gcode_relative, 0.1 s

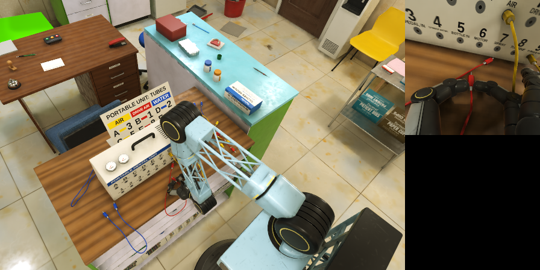R 617 17 12, 83 -10 -55, -1 -99 16, 7, tips 0 -19 158, 30 109 169, 0 12 161, -30 119 161. Base. Camera 147 449 1303, 36 -47 -80, -70 -71 9

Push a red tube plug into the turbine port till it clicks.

G91 G1 X0.4 Y-0.3 Z11.2 A0.0 B0.0 C0.0 S0.0
M100 (index) 0.0 -2.5 1.6
M100 (ring) 0.0 -1.0 0.8
